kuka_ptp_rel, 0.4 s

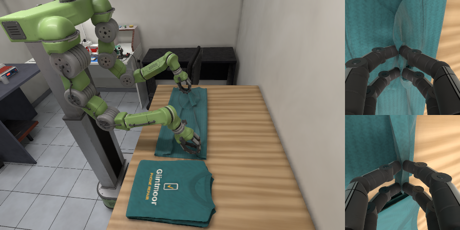R joints 7 -10 34 83 156 90 148, 586 -244 55, 53 -1 -85, 85 -2 53, 0, tips 18 -8 147, 18 7 149, -18 6 148, -18 -9 148. L joints 9 -16 38 94 148 111 -46, 522 251 82, 42 -1 -91, 91 -2 42, 0, tips 19 3 147, 18 -13 147, -18 -9 148, -18 6 147. Torso joints 790. Base. Camera 586 -875 809, -13 76 -64, 99 11 -7

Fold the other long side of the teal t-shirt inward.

R: PTP_REL {A1 0.65, A2 -5.21, A3 -3.26, A4 5.20, A5 5.95, A6 -12.09, A7 3.39}
L: PTP_REL {A1 1.58, A2 -5.14, A3 -5.60, A4 5.59, A5 9.17, A6 -14.96, A7 4.93}
L: GRIP(0.2)
